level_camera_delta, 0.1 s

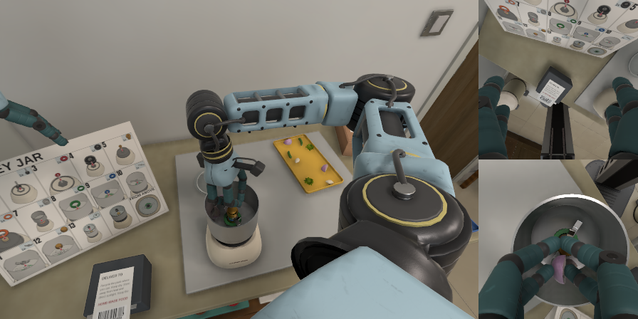R -15 447 305, 18 98 -8, -40 0 -92, 0, tips 18 -4 131, 19 9 131, -19 14 131, -19 -12 131. L -381 278 279, 0 100 0, 69 0 72, 112, tips 19 66 131, 19 -66 131, -19 -66 131, -19 66 131. Base. Head -46 46. Camera 658, 0 72 69, 100 0 0

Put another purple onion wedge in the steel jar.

R500500500500500500503t500493500i500503500m500500499r500500499 L500500500 B500500500
